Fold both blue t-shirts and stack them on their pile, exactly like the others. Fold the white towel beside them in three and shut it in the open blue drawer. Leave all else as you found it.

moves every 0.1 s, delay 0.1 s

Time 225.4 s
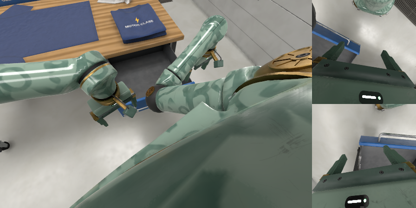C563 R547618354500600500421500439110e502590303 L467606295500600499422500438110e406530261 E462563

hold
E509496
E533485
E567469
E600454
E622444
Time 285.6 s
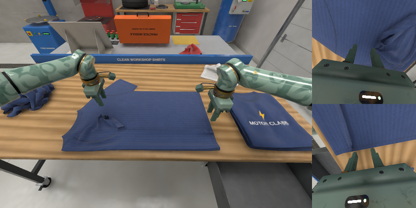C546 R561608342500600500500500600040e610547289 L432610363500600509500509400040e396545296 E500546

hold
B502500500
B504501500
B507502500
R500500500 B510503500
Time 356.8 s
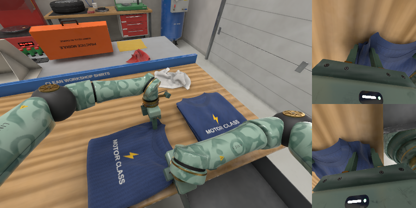C546 R514625287494598518532519407036e587569297 L496627338506598483532482407035e435555307 E500546

R500502503502500500492 L502503496497500499490
R500502504503500500500 L502503496498500499500
R500502502502500500493 L501503497498500499495
R499502503502500501500 L501503497498500499500
R500502502502500501492 L501503497498500500492
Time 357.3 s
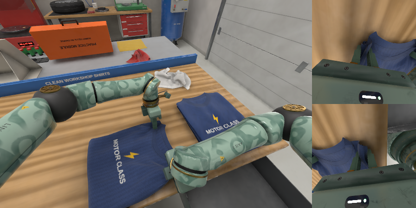C546 R514625289493597522532524408019e586565299 L497627337508597478532477408018e436555307 E500546

R500502503 L501503497498500500500
R500502502501500500493 L500503498498500499493
R499502503502500500493 L501503497498500499494
R499502503502500500495 L500504497498500500500
R500502503502500501495 L501504497498500500495
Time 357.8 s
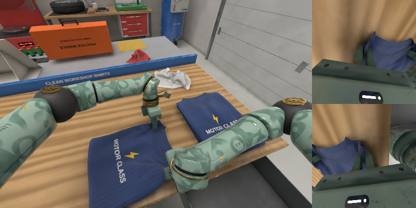C546 R513624291491596526532528409010e585561301 L497626335509596474532473409009e436556307 E500546

R500502503502500501495 L501503497
L500503498499501500500
hold
hold
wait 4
Re495492503
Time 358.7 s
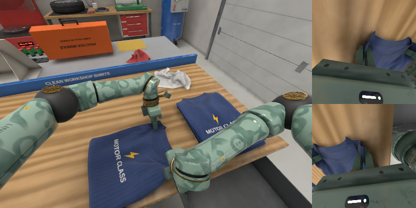C546 R513624291490595528532530410009e584557302 L497626335510596472531471410008e437556307 E500546

hold
hold
hold
hold
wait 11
R498493499499500498500 L499495498500500499500
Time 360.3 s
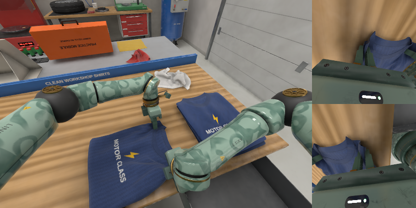C546 R513624291490595528532530410009e583555303 L497626335509596472531471410008e437556307 E500546

R497484499498501496500 L497487498501500497500
R495478499498501495500 L497483498501500496500
R495476498498500495500 L497480498501499496500
R495474497497500494500 L496475498502500496500
R494471498496501493500 L494471497503500496500
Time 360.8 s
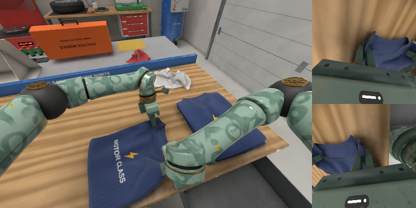C546 R511615290497597525533524409009e578549306 L496618334515596475530471409007e431553307 E500546

R492469498495501492500 L493469497503500496500
R493469497494501492500 L493469497502500496500
R494469497494501493500 L493469497503500495500
R494471498495501493500 L494472497503500496500
R496482498497500495500 L496482498501500497500
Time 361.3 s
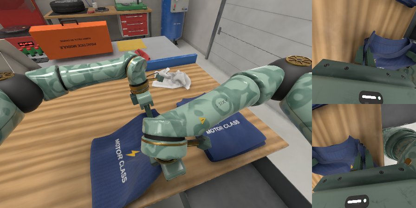C546 R508598289511598515534511406009e568538308 L492602333523595481528474408007e419546306 E500546

R499494499 L499493499
hold
L501500500
hold
hold
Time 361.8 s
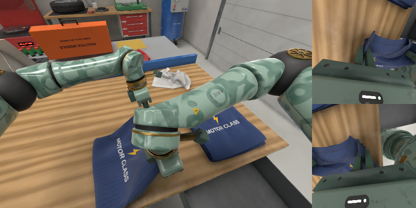C546 R507595289514598514534508406009e566534308 L492599333525595481528474408007e416544305 E500546

hold
R500500499499500500500
hold
hold
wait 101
R501486500500498499500 L497485498501498499500
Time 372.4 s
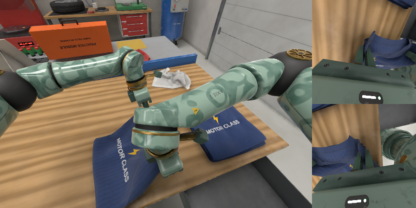C546 R507595289514598513534508406009e566534308 L492599333525595481528474408007e417544305 E500546

R502472500499496498500 L495471496501496499500
R502466499499495497500 L493466495501495498500
R503467500499495497500 L494467495501495498500
R503467500498495497500 L494467495501495498500
R502467500498495497500 L494466495501495498500
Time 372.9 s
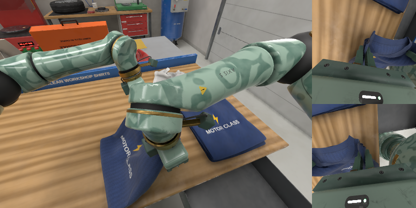C546 R508583289517598513540506409009e566525307 L489586331528595484534475409007e411538304 E500546

R502467500499495497500 L493467495501495498500
R502467500499495497500 L494466495501495498500
R503467500499495497500 L494466495501495498500
R504468500499494497500 L495467495501495498500
R510471503500492497500 L499471495500493498500
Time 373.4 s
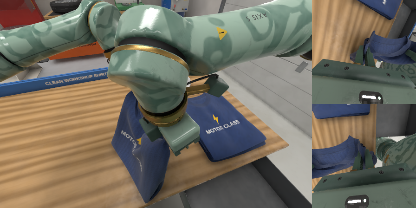C546 R509565289521597513549501413009e567511303 L486568329533594490541476412007e405530301 E500546

R517474506501490498500 L505474494500491497500
R522475507501490499500 L509476494500490497500
R522476507501489499500 L509475494500490497500
R521476506501489498500 L508475493499490497500
R521476506502489498500 L507476493499490496500
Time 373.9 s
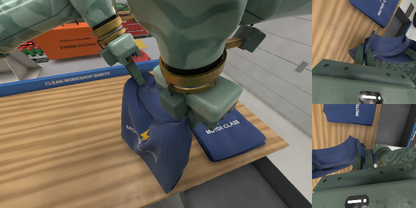C546 R518550292521596518563500423009e577499296 L488553326539592496554474420007e404525299 E500546

R521475507502489498500 L507476494500490496500
R521475507502489498500 L508475494500490497500
R521476507501490498500 L508475494500490497500
R521478507501490499500 L508477494500490497500
R524485507501489499500 L514485492500490497500e509496503
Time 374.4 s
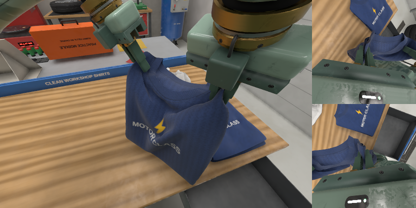C546 R530537296521595525578500437009e590491285 L492540323545589504566470432007e405520299 E500546

R527493508501489499500 L520494491500490497500e513501506
R530498508501489500500 L524498491500490498500
R530499508501489500500 L524498491500490498500
R529498508501488500500 L523498490500490498500
R528497507501488500500 L522498489500489498500
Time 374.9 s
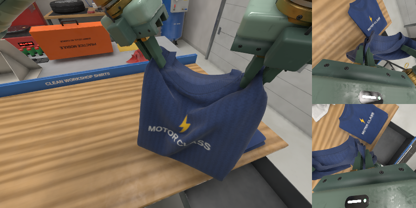C546 R544534300516594530589500454009e606494275 L503537319547587513577467445007e412519301 E500546

R529497507501489500500 L523498490500489498500
R529498508500489500500 L524498490500490498500
R529498508501489500500 L523498490500490498500
R529498508501489500500 L522498490500490498500
R528497507501489499500 L522497490500490498500
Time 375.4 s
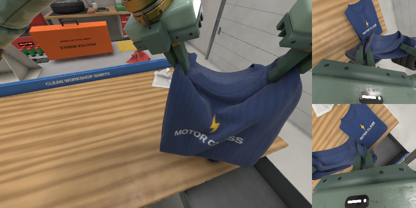C546 R560533305509593534596500473008e620502263 L515536314546586522585464461007e423515303 E500546

R528497507501489499500 L523497490500489498500
R529498507500489500500 L523498490500489498500
R529498508501489500500 L523498490500490498500
R527500506501490500500 L524499490500491498500
R525501504501491500500 L525501489501492498500
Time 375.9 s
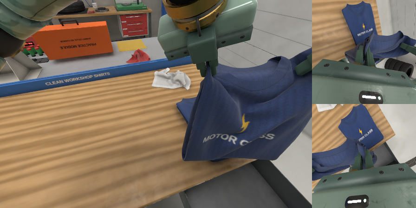C546 R576532309502593537600500493008e629512253 L528535309544584531590462478007e436511303 E500546

R524501504501491500500 L526501489501492498500
R524501504502491500500 L526501489501492498500
R524501503502491500500 L526502489501492498500
R524501503501491500500 L527501489502492498500
R524501504501491500500 L527501488502493498500
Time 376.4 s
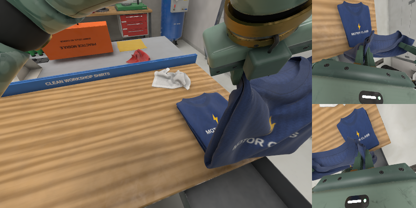C546 R590533312496592539600500510008e634521246 L542536304541582539591459491007e451507301 E500546

R524501504502492500500 L526501488501493498500
R524501503502492500500 L526502489501492498500
R524501503501491500500 L526501489501492498500
R525502503501491500500 L526501489501492498500
R523502503501492500500 L524501489501493499500e528492480
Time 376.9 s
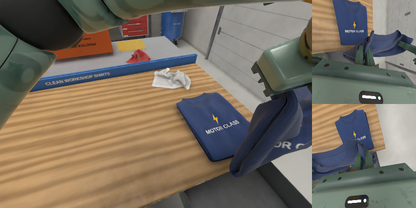C546 R603534314490591540597500525008e636527241 L557537298537580547590456503007e468504294 E500546

R514500502501495500500 L515501493501496499500e515492486
Le504496495
hold
hold
hold
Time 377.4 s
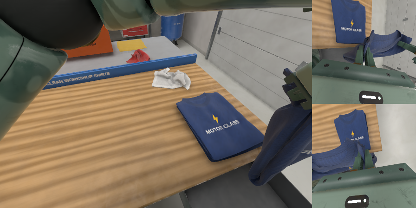C546 R610534315487591540595500532008e636529240 L564537295535579551589455508007e476501288 E500546

hold
L499499499
R500499499
R500499499
hold
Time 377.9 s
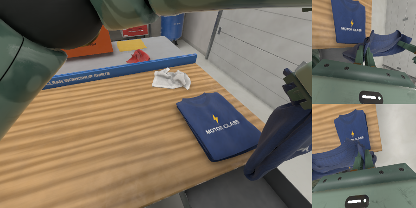C546 R610534314487591540595500532008e636529240 L564537295535579550589455508007e475501288 E500546

hold
hold
hold
hold
hold
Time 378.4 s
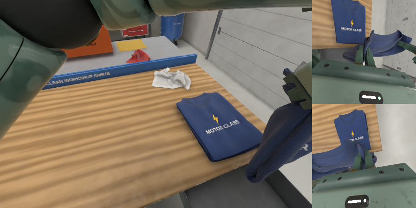C546 R610534314487591540595500532008e636529240 L564537295535579550589455508007e475501288 E500546

hold
hold
hold
hold
hold
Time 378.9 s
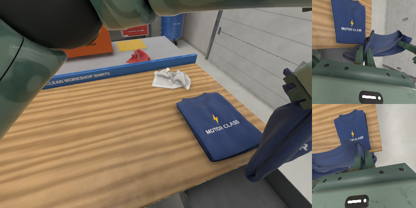C546 R610534314487591540595500532008e636529240 L564537295535579550589455508007e475501288 E500546

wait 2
E486500
E459500
E426500
E403500
E399500
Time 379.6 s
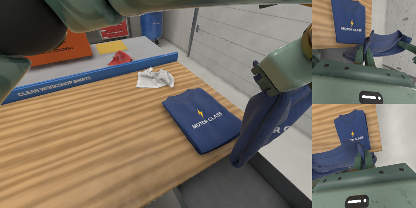C546 R592534334479591537587500550008e632529266 L550537306525579556586455525007e465501283 E489546

E415500
E447500
hold
hold
hold
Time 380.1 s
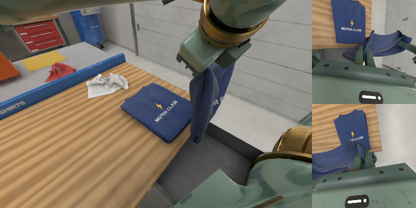C546 R551534360468591527564500577008e613529310 L522537319504579561572455553007e449501268 E469546

hold
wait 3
R495506503 L495506503499499501500
R491513507 L491513507
R488517509501499500500 L488517509499498502500
R488517509501499501500 L488516509499498502500
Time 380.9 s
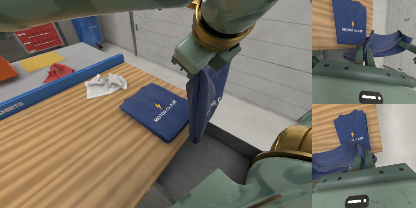C546 R548537362468591527564500577008e612529311 L519540321503579561572456554007e448503269 E469546

R489516507 L489516508499498502500
R490516507 L489516508
R489516508501500501500 L488516509499499501500
R488516509 L487516509498498502500
R487516510 L486515510
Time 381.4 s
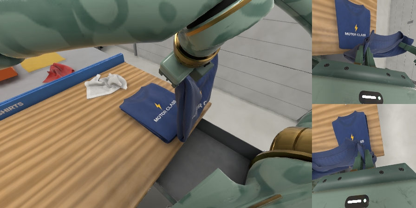C546 R542546367467590528564500577008e611530312 L513549326499580560572459556007e445507271 E469546

R485516512501499501500 L485515512499499502500
R484515513 L483515513499499502500
R484515513501500501500 L483515513499498502500
R484515513501500501500 L483515513499498502500
R483515512502500501500 L483515512499499503500
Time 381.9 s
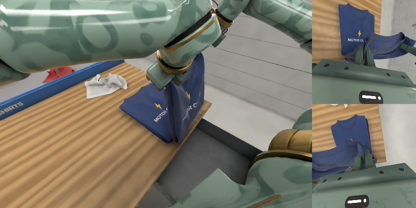C546 R534555374465589528563500577008e607529316 L505558333494581558572463559007e442512272 E469546

R484515513 L483514513499499503500
R484515513501500501500 L483515513
R484517513501499502500e490498508 L483516513500498502500
R484518512502499502500e490498508 L484517513500498503500
R484517512502500502500 L484517512500499504500
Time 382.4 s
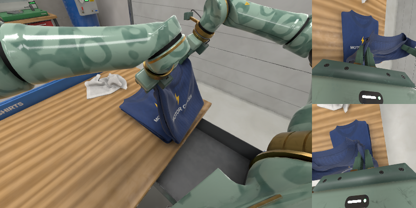C546 R525564381464588530563500578008e601527321 L496567340490582557572467561007e439517273 E469546

R484517513502500502500 L483518512500499503500
R484518513502500502500 L483518513500498503500
R484518513502500502500 L483518513500498503500
R484518513502500502500 L484517513500499503500
R484518512502500502500 L483517512500499503500
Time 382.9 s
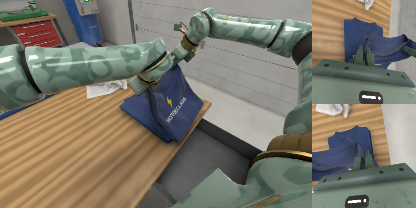C546 R516574388461586532563500577008e594528326 L487577348483581556573472562007e437523275 E469546

R485518511502499502500 L485518512500498503500
R487518511502499502500 L486519511500498503500
R487519510502500502500 L487519510500499503500
R487519510502500502500 L487519510500499503500
R487519510502500502500 L486519510501499503500
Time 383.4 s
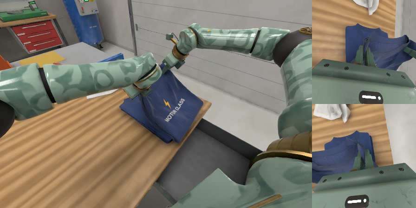C546 R508584395458584534563500578008e587531331 L479587354478580556573476564007e438530276 E469546

R487519510502500502500 L487519510501499503500
R487519510502500502500 L487519510500498503500
R488519510502500502500e486508506 L487519510500498503500
R489518508e488506504 L489519508
R491518506502500501500e489508504 L490518506501500501500
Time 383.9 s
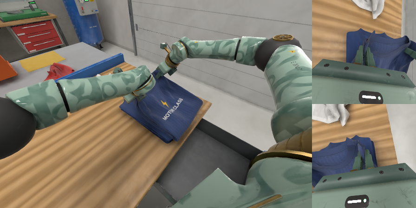C546 R500596401455581537563500577008e578537335 L471599361472578556573479565007e440539277 E469546

R492517506502500501500e490509503 L491517506502500501500
R492517506502499501500e488510504 L491517506501500502500
R493517506501499501500 L492517506501500502500
R493516505501500502500 L493515506
R495509503 L495509503
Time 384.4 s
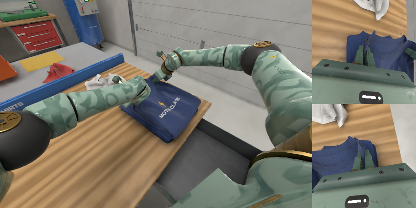C546 R496605405453580538563499578008e573541337 L467609364471577557574480565007e442545277 E469546

hold
R500499500
hold
L500500500500499501500
hold
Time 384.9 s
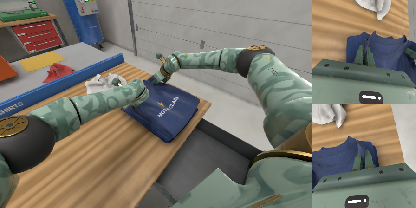C546 R495608406452579539563500577008e571543337 L465611365471576558574480564007e442547276 E469546

hold
hold
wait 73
R496501498 L495501498
R491503496 L491503497
R489504496 L489504496
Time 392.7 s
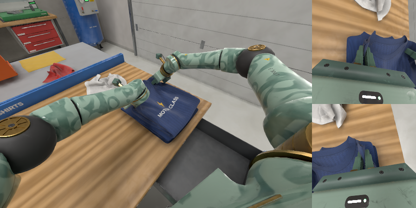C546 R494608406452579539563500577008e571543338 L465611365470576557573480565007e442548276 E469546

R490504497 L490504496
R493505499499500500500 L493506499
R497508501499500499500 L496508502499500499500
R498510502499500498500 L497509503
R498510502498499498500 L498509503498500499500
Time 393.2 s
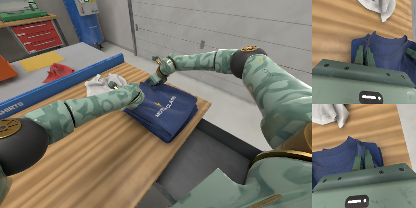C546 R490611405453579539564500577008e567545339 L461614365471577557573479565007e438549276 E469546

R499508501
hold
L498505502
hold
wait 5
R499507501500500499510 L498505501499499500510
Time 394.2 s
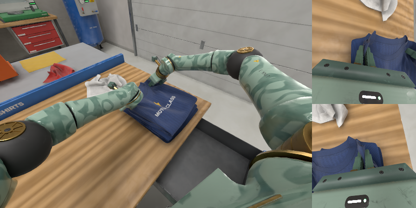C546 R490612406454581537563500577008e565545339 L461615365472578557573479565007e439550277 E469546

R500507502500500499504 L497505500499499501505
R501505504500500500506 L496505499498498501511
R503506505 L496503497497498502500
R504506506500500499517 L496503497497498502512
R503506505 L496503497497498502500
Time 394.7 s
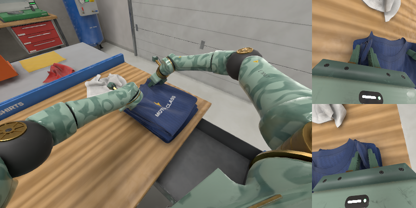C546 R491612407454580538563500577024e565546339 L460616364470578554572481567025e440550276 E469546

R503506504499500499512 L496503497497498501513
R504507505 L495503496497498501500
R504506504500500499512 L495503497497498502512
R505507506 L495502497497498502500
R504505504500501498503 L497500497498498502504
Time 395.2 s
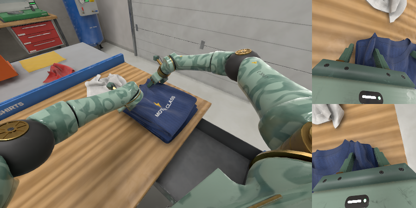C546 R492612410454581537563501577060e564547339 L458617363466580550570486570060e441550276 E469546

R506496504 L498491495
R508485504501500498503 L500480494499500501503
R509476503 L500473493499500500500
R507472500500500500503 L502472491499500500503
R507471500500500500500 L501473491
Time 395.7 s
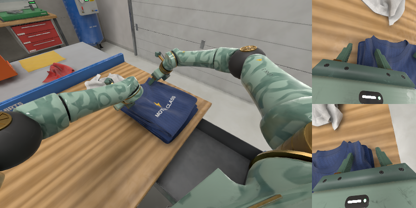C546 R495607410455581537564500577067e567543338 L457609359464580548569489571067e437543276 E469546

R506474501 L501475493500500500500
R504484500 L500484496
hold
hold
hold
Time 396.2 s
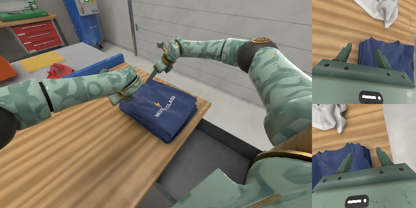C546 R498597411455581537564500577070e570539338 L457599357464580547569489571070e434536276 E469546

hold
hold
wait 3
R493504495500500500479 L503504507503502498479
R486508491500500500460 L506509515505504496460
R483511490500500500460 L507511517506505495472
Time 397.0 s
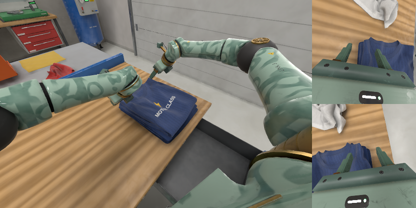C546 R496597410455581537564500577068e570539338 L457600358465580549570487570055e434537276 E469546

R485510490500500500471 L507511517507506496478
R485510489 L507511517507506496500
R485510490 L507510516506506496500
R490513494e494502500 L505512511504504497500
R495515497 L502515506
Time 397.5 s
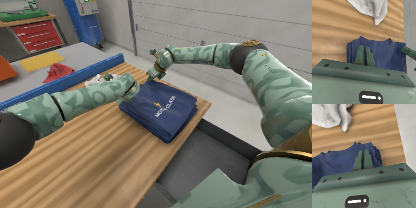C546 R488603405455581537564500577005e565541339 L461607367477576560575474561006e435546276 E469546

R498515498500500501500 L501516503
R499514499 L500514501
R503509503 L497508496499499501500
R506502507 L493503492498498501500
R508500508 L492500490498497502500
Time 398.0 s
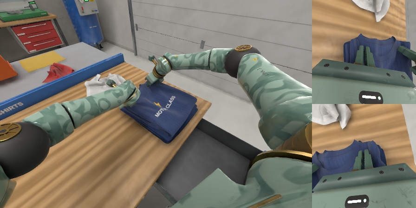C546 R487611405454581537564501577005e563544339 L461614369478576561575473560006e438551275 E469546

R508500509 L492500490497497502500
R509500510 L492500490497498502500
R508500510 L491500489497498502500
R508499509 L491500489497497502500
R508499509 L492500490498497502500
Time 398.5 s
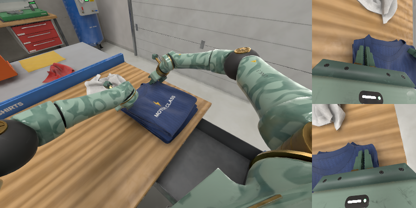C546 R491611410454581537563501577005e563546339 L457614364473578557573479564005e433548275 E469546

R509500510 L492500490498498502500
R508500509 L492500490497498502500
R507500509 L492500490497498502500
R508498508 L493499490497498502500
R509491503 L499491491
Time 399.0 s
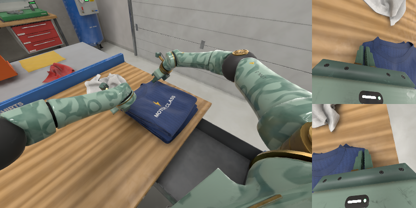C546 R495611415454581537564501577005e562547339 L453614358468579552571484568006e430546275 E469546

R509483497 L506483491
R509478492 L510478491
R509477492 L510478492
R509479492 L509479492
R508481493 L508481493
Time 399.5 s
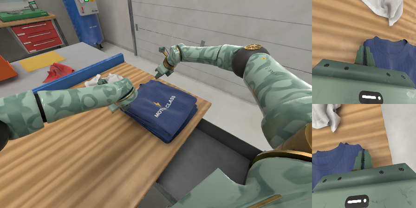C546 R500603414454581537564500577005e569543338 L455606354467580550571486569006e428539275 E469546

R505488495 L505488495
L502495498
hold
hold
R509492487499500497510 L492492482496503500509
